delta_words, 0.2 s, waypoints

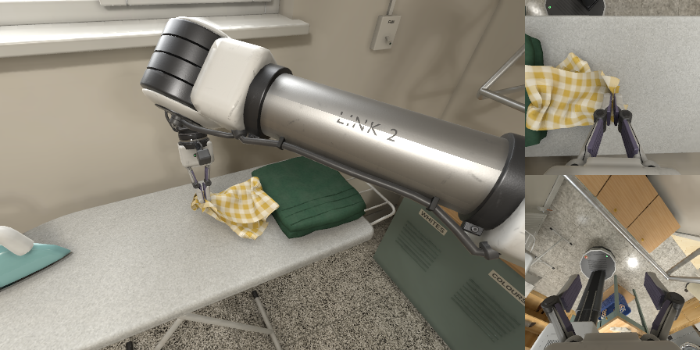R 896 131 398, 0 100 0, 94 0 -35, 96. L -122 482 486, 13 93 -34, -93 0 -37, 3. Camera 1461, 3 64 76, 100 -4 0

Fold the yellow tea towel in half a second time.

R right 0 L left 33 down 27 near 20 tipaway 1 cw 1 close 3
